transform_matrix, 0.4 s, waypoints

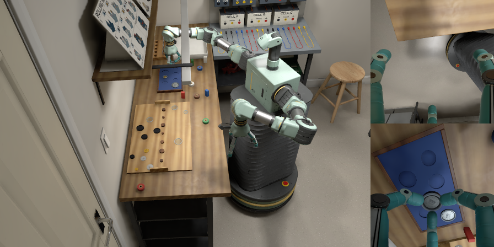R 388 -647 113, -1 1 -100, -32 95 1, 29, tips 0 -24 132, 20 11 132, -19 10 132. L 402 300 215, 0 1 -100, 0 -100 -1, 142, tips 0 82 147, 71 -41 147, -71 -41 147. Base. Camera 1003 1216 1451, -24 -67 -71, -92 40 -6
right matrix: -0.948 -0.319 -0.009 0.388 -0.319 0.948 0.011 -0.647 0.005 0.014 -1.000 0.113; gripper: 0.029; thumb: 0.000 -0.024 0.132; index: 0.020 0.011 0.132; middle: -0.019 0.010 0.132
left matrix: 1.000 0.000 -0.001 0.402 0.000 -1.000 0.007 0.300 -0.001 -0.007 -1.000 0.215; gripper: 0.142; thumb: 0.000 0.082 0.147; index: 0.071 -0.041 0.147; middle: -0.071 -0.041 0.147
base: 0.000 0.000 0.000

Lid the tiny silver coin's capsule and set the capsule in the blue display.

right matrix: -0.947 -0.320 -0.013 0.391 -0.320 0.947 0.004 -0.641 0.011 0.008 -1.000 0.115; gripper: 0.014; thumb: 0.000 -0.018 0.129; index: 0.011 0.006 0.126; middle: -0.010 0.005 0.126
left matrix: 1.000 0.001 -0.001 0.405 0.001 -1.000 0.002 0.305 -0.001 -0.002 -1.000 0.212
base: -0.007 -0.010 -0.032
